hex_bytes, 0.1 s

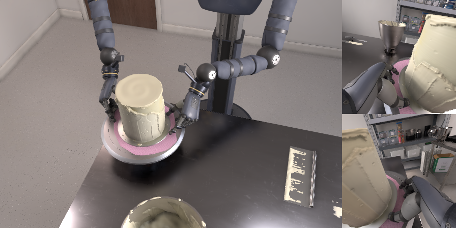R -218 911 800, 54 72 -44, -64 1 -76, 50, tips 15 2 124, 15 91 126, 6 44 74, -10 40 66, -22 39 59. L -31 910 743, -69 72 -7, -11 -2 99, 50, tips 15 -2 125, 15 -91 126, 6 -43 75, -10 -41 66, -22 -40 59. Camera 1034, -2 76 65, 100 3 0

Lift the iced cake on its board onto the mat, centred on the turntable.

7EA7FC7FC7DE7D67FE7A48008008008008008008008008008008008008008008007E77FD7F38008008007A6800800800800800800800800800800800800800800800
